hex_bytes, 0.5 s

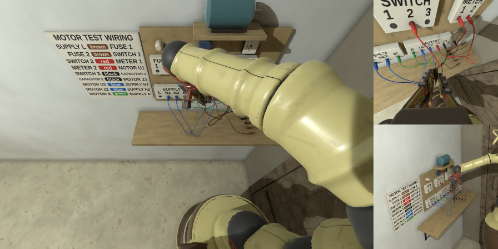R 82 438 449, 37 85 37, 90 -24 -36, 11. Base. Camera 742, 0 81 59, 100 0 0

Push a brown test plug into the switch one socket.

B1A53E76C7448903D1FFF800800800
